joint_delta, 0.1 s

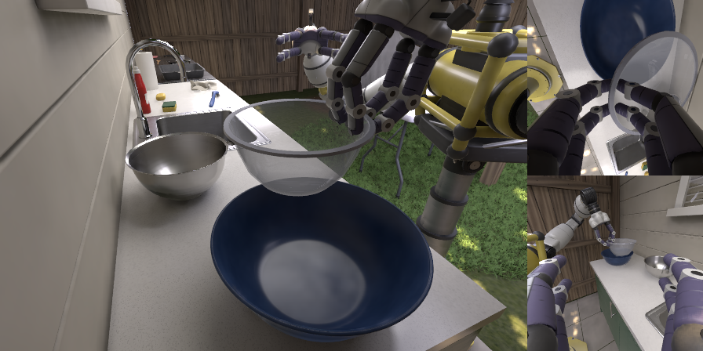R joints 47 32 -11 117 -65 72 -113, 573 -120 322, -2 100 -7, 100 2 -2, 202, tips 29 -117 235, 29 116 235, -29 116 235, -29 -116 235. L joints -25 115 64 125 -69 97 75, 508 462 257, 33 9 -94, 89 32 34, 0, tips 29 11 234, 29 -11 234, -29 -11 234, -29 11 234. Torso joints 521. Camera 620 974 427, 11 -86 -51, -99 -12 -1

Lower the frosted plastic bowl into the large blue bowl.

R501500499499501501501500 L516459476508465545529500t500479490i500531484m500531484r500469484
